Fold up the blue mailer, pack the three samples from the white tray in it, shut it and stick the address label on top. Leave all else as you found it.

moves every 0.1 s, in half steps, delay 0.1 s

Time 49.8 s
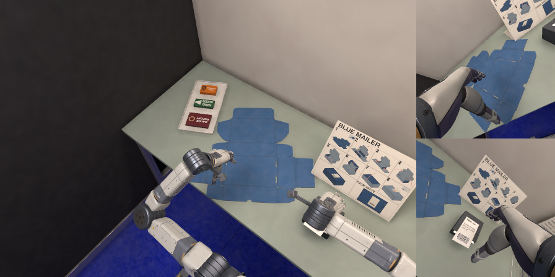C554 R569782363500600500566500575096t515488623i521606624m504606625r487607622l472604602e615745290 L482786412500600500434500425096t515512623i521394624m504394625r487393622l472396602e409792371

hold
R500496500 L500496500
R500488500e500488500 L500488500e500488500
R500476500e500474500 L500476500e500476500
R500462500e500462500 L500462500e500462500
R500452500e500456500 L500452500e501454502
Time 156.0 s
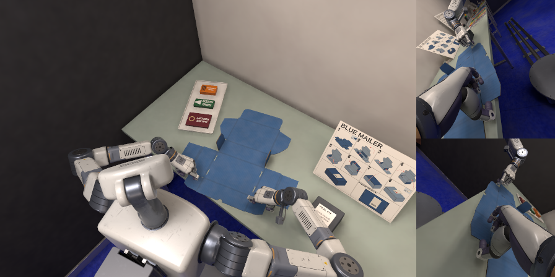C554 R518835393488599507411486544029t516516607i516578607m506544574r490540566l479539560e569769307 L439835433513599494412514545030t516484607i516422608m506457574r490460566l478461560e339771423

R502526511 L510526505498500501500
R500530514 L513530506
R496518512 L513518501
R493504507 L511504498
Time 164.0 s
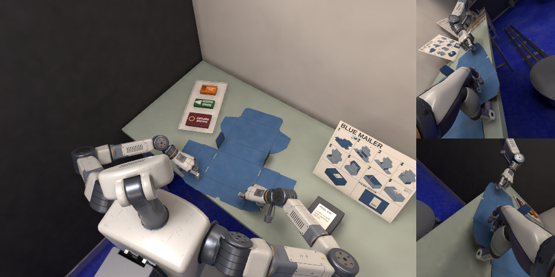C554 R507836398484598509415481549031t516515607i516578607m506544574r490540566l479539560e568772312 L440836436516598490415519549030t516484607i516422608m506457574r490460566l478461560e342771425

R470454520496510493500t500501499 L533454485503490505500
R466458525496518493500 L538456485504480507500t499499499
R462468530498528497500t500501499 L542468484502470506500
R461476532499536498500e493510526 L547478484499464503500
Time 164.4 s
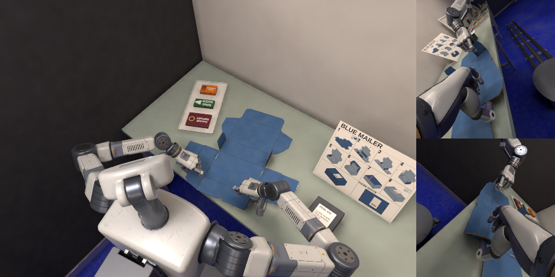C554 R501826402489599508418486556030t516516607i516578607m506544574r490540566l479539560e569771318 L447826433513599494410514541030t516485607i516422608m506457574r490460566l478461560e343768428

R461488532500540500500 L550488484500460500500
R464494533500542500500 L547496484500460500500t500499499
R466506529500542500500 L542506484500460500500
R471514529502542499500 L537514488500460500500
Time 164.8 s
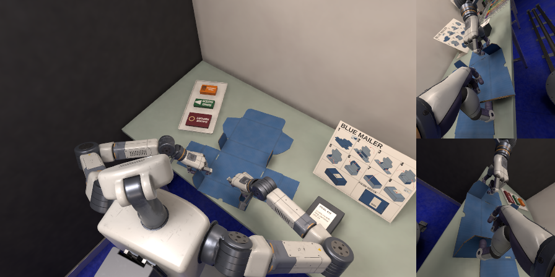C554 R494824409491599510437487576029t516516607i516578607m506544574r490540566l479539560e565777323 L457824430513599497402513516029t516484607i516422608m506457574r490460566l478461560e347771428

R478524524502540499500 L533524493502460499500
R483532521500540500500 L527532494500458500500
R489538517500542500500 L521538499500458500500
R494542513502540499500 L513546501500460500500
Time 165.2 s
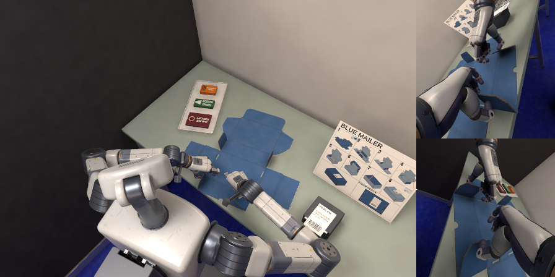C554 R489829413494599512460487590029t516517607i516578607m506544574r490540566l479539560e556789324 L463828428514599501402514489031t514484607i516422608m506455574r490460566l478461560e351780425

R498544511502536499500 L507558503500464500500
R499544510500528500500t501499500 L502570506498468501500t505498500m500502501
R501532509500518500500 L497570509496478501500t509498500m500505498
R501512509499504498500 L488562515496490501500t511497500m500507497
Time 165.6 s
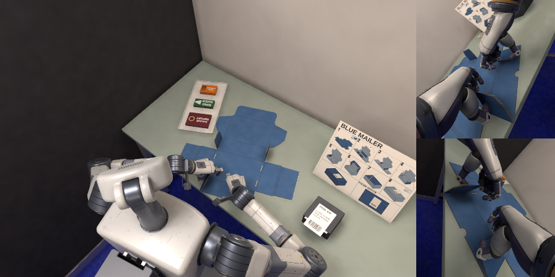C554 R489835414497599514480485597029t516517607i516578607m506544574r490540566l479539560e549796322 L466829427513599506405515471034t507485607i516422608m506450575r490460566l478461560e354787421

R503488505499486498500 L488520508494510494500t508498499m500509498e477482505
R505466497500470500500t500499500 L488462503498526494500m500502501
R510452486501462502500 L486446500501536497500m500499501
R512454482500460500500t499499500 L481452500500540500500t499501500
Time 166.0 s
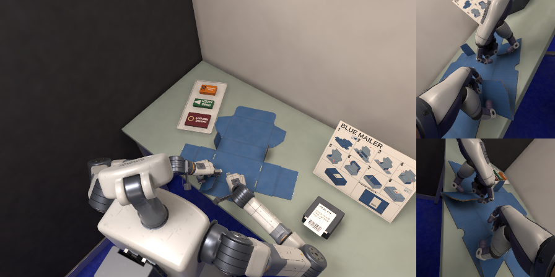C554 R489832415496599513470486595030t517516607i516578607m506544574r490540566l479539560e555791323 L463832429513599503404514478027t519482606i516422608m506458574r490460566l478461560e351782424

R519464478500460500500 L473464506498540501500t497501501
R525470476500460500500 L465472513497540499500
R532480472498460501500 L458480516499538498500t498501500
R539486468498460501500 L454484518500538500500
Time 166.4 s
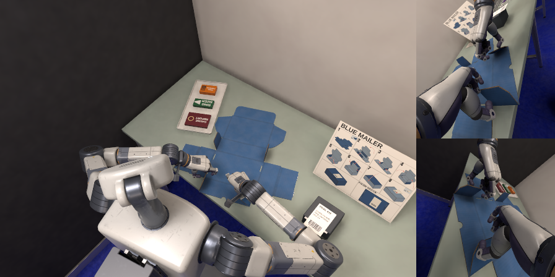C554 R493825410493599512446486583030t516516607i516578607m506544574r490540566l479539560e564778321 L458825430514599499401514505029t517483607i516422608m506457574r490460566l478461560e346770429

R546488468498460501500e539430479 L450488523500538500500
R552488473500462500500t500501500e532436479 L451488532500540500500
R566492484500464500500 L450492547498538501500
R582496490498466501500 L448496563498534501500
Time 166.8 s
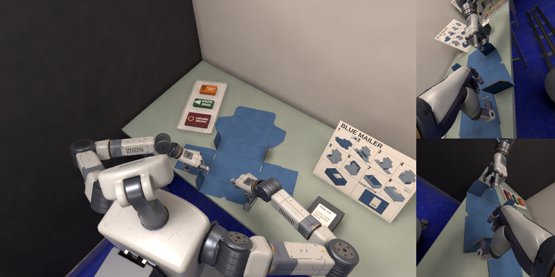C554 R502823404491599509426487566030t516516607i516578607m506544574r490540566l479539560e571766317 L448823435513599496406513530029t516484607i516422608m506457574r490460566l478461560e342763429

R597504499499474503500 L450506580499524498500
R605512508499484503500 L454514594499516498500
R609520513500490500500 L458520601500510500500
R609522517500492500500 L459520603501508502500
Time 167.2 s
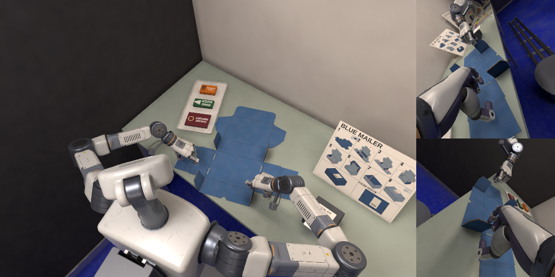C554 R521824404488599507417486554029t516516607i516578607m506544574r490540566l479539560e572763314 L438824451513599493411515544029t516484607i516422608m506457574r490460566l478461560e344764430

R607524518500492500500 L460524600501508502500e536506522
R598528515500494500500 L462528592500506500500
R569540510499496498500 L472542563500504500500
R537552505499498498500 L484552534
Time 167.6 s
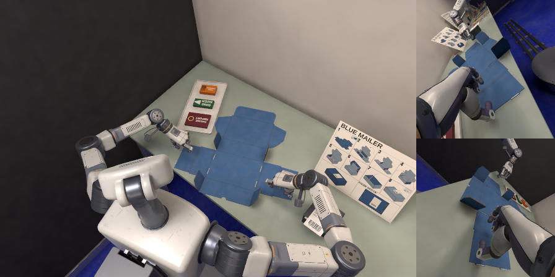C554 R542829407487599507414486550029t516516607i516578607m506544574r490540566l479539560e571765317 L431829470513599493414515548029t516484607i516422608m506457574r490460566l478461560e351766434

R513540501 L493540512
R504518499 L498518504501500502500
hold
hold
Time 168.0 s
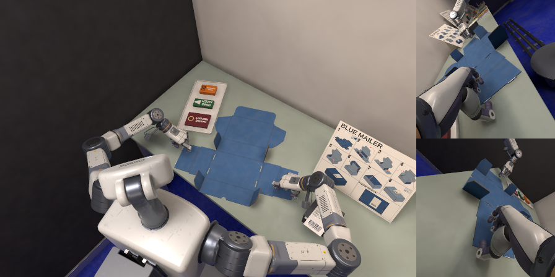C554 R545835408488599507414486549029t516516607i516578607m506544574r490540566l479539560e570768318 L429835473512599492414514549029t516484607i516422608m506457574r490460566l478461560e353769434

hold
R471466495500490500500e508482497 L509480463500496500500
R440432489500482500500e512470497 L519462423500490500500
R416414485500480500500 L524450398500488500500
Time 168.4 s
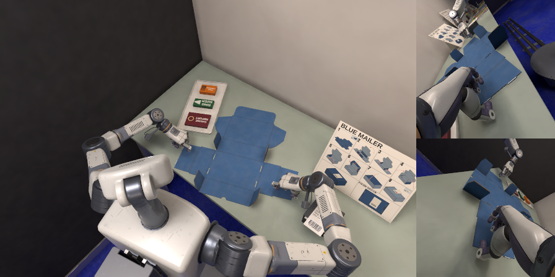C554 R542831407488599506412486546029t516516607i516578607m506544574r490540566l479539560e571765318 L431833469512599493413514547029t516484607i516422608m506457574r490460566l478461560e348767432

R406428484500484500500 L523448397500486500500
R396456491 L526450400500486500500
R395488497500502500500 L531454404500486500500
R414522503500508500500 L542464406499488498500e480480491
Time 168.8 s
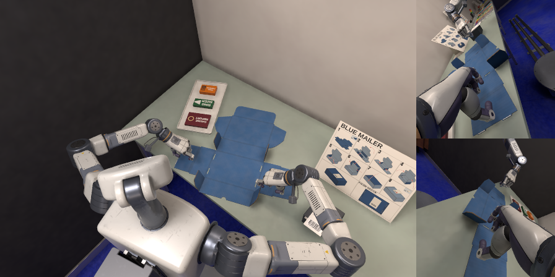C554 R525820405488599505408487538029t516516607i516578607m506544574r490540566l479539560e572763318 L435824451512599495409513540029t516484607i516422608m506457574r490460566l478461560e340762428

R441542508501512502500 L553476409499488498500e499492503
R453532516499520503500 L565498420499488498500
R453508523500530500500 L570516435499488498500
R454494528500538500500 L559530459497488499500
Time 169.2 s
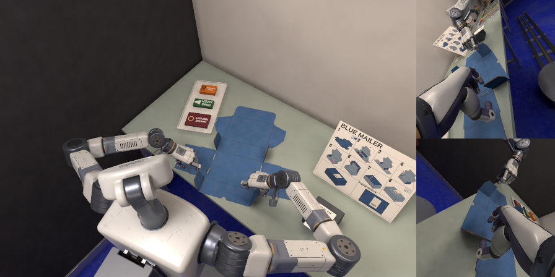C554 R510825407488599506413487548029t516516607i516578607m506544574r490540566l479539560e570767322 L447820432513599496406514531029t516484607i516422608m506457574r490460566l478461560e341762429

R455494527500540500500 L544534479498484501500
R460502526500542500500 L540520488500476500500
R463512524503542501500 L546502489500468500500
R473524520503542501500 L549494492502462499500
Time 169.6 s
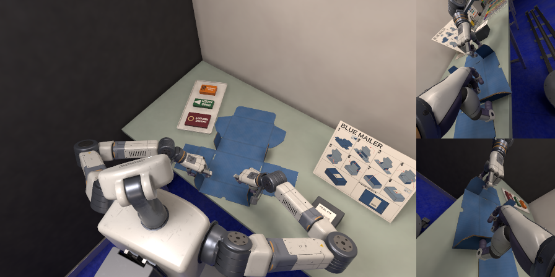C554 R502824412490599508427487567029t516516607i516578607m506544574r490540566l479539560e569769324 L455825427513599496403513521029t516484607i516422608m506457574r490460566l478461560e346767430

R479532516501540502500 L548498493502460499500
R487536513500542500500t500499500 L543508493500460500500
R490540511500540500500 L538514497500462500500
R495542510502536499500 L531524499500460500500
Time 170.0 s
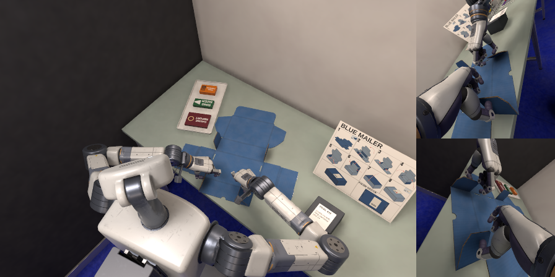C554 R498831416493599512452486587030t516516607i516578607m506544574r490540566l479539560e562781324 L465825426513599500401513492029t516484607i516422608m506457574r490460566l478461560e354778428

R498540508502530499500 L524530501502460499500
R499528503e481526496 L518536502503460501500
R500508500e498502501 L514538503501462502500
R502480496499486498500t501500500e520474509 L508542502500466500500
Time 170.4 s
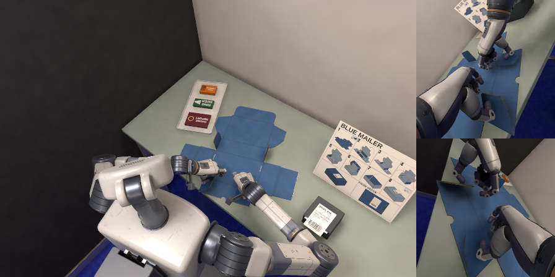C554 R497837417495599513467486593030t516516607i516578607m506544574r490540566l479539560e558787323 L470831426513599504407514466029t516484607i516422608m506457574r490460566l478461560e359790422

R506458494500472500500e534450511 L507540503500472500500
R511450491500462500500e541434512 L503528501
R515456486500460500500e539432508 L500506500
R522466483498460501500e534436502 L496482501503514501500
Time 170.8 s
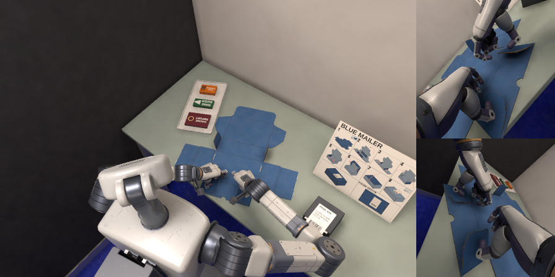C554 R498830415493599512450486585030t516516607i516578607m506544574r490540566l479539560e565776325 L471837426512599506414514452029t516483607i516422608m506457574r490460566l478461560e361795417

R530472480498460501500 L492460498502530499500
R538478478498460501500t499500500 L486448500500538500500t500501501
R544484476500460500500 L478454500498540501500
R550488477500462500500 L472462501500540500500t500501500
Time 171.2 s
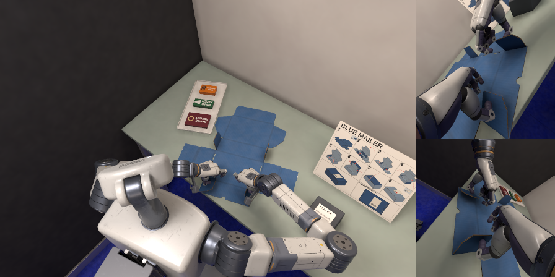C554 R504824411490599509429487569030t516516607i516578607m506544574r490540566l479539560e571765323 L469830426513599504406513469030t516484607i516422608m506457574r490460566l478461560e356785425

R555488481500462500500 L466472503500540500500
R568490491498462501500 L457480507499540498500t500500499
R583496503498464501500 L450486511497540499500
R595506517498474501500 L447488518498538501500
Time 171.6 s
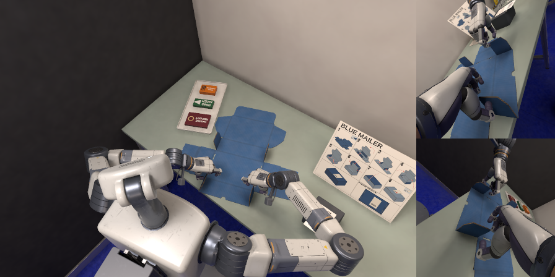C554 R516822408488599507413487548030t516516607i516578607m506544574r490540566l479539560e572762321 L462824427514599501401514496030t516484607i516422608m506457574r490460566l478461560e348772429

R601514527500484500500 L447488525498538501500
R606518534500492500500 L444492539498536501500
R606520534500492500500e493504538 L439496556499534498500
R603522533500492500500 L436506575499526498500
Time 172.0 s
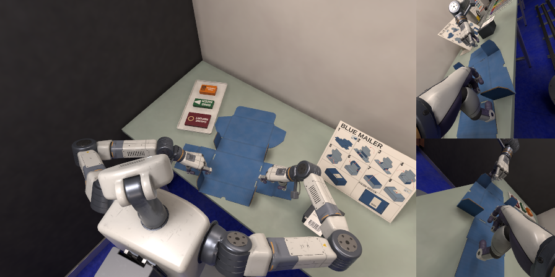C554 R534824412487599505409486539030t516516607i516578607m506544574r490540566l479539560e571764325 L452822431513599497402513518030t516484607i516422608m506457574r490460566l478461560e343763430

R594528532 L440514587499516498500e486482497
R567542523499496498500 L441520593500510500500e494492499
R538554511 L443520596500508500500
R512540504 L444522594498506501500
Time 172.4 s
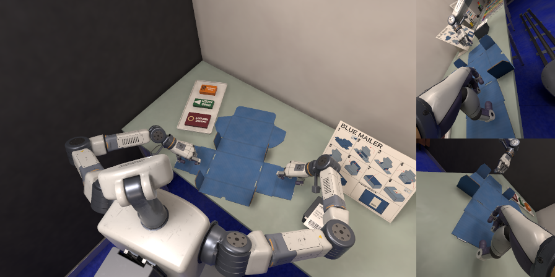C554 R553831418486599505407486535030t516516607i516578607m506544574r490540566l479539560e567767336 L439825450513599496406514531030t516484607i516422608m506457574r490460566l478461560e340760429

R503518501 L450526585500506500500
L463542560
L479554533501504502500
L493542512
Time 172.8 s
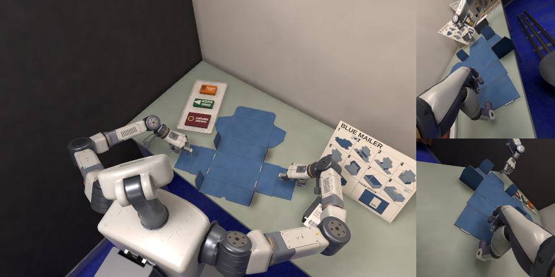C554 R554835419487599504407486535030t516516607i516578607m506544574r490540566l479539560e567768336 L430830464514599495407515534030t516484607i516422608m506457574r490460566l478461560e342763429

hold
hold
hold
hold
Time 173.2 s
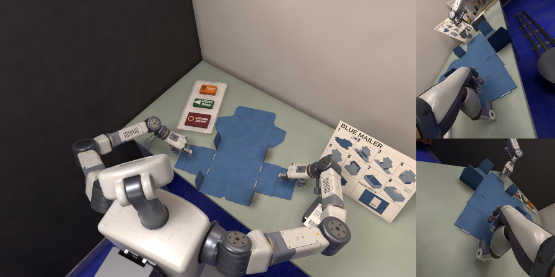C554 R554835419487599504407486535030t516516607i516578607m506544574r490540566l479539560e567768336 L430835465513599494407514535030t516484607i516422608m506457574r490460566l478461560e344765430

R497516499 L500516500
R494530499 L503532501
R491528501 L506528498
R491510504 L511510498
